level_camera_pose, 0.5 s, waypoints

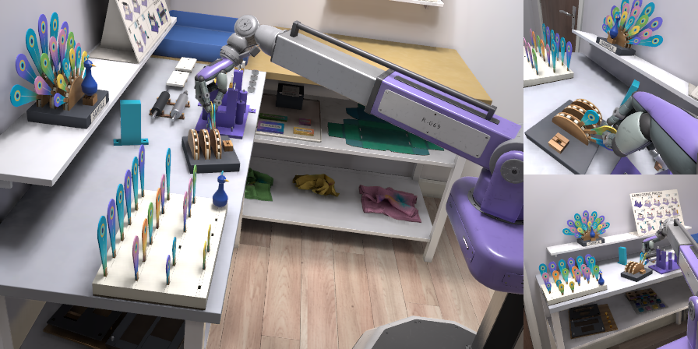R -69 619 1358, 8 94 -32, -94 -3 -34, 0, tips 15 41 122, 23 54 121, 6 52 123, -8 29 64, -17 31 57. Base. Camera 698, 5 51 86, 99 -11 0
R483655589508594468406497466000t500500500i500500500m500500500r500500500l500500500 B500500500

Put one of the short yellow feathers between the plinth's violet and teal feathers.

R483657587509594468406498467001t501513495i499497499m499492496r500500499l500500501
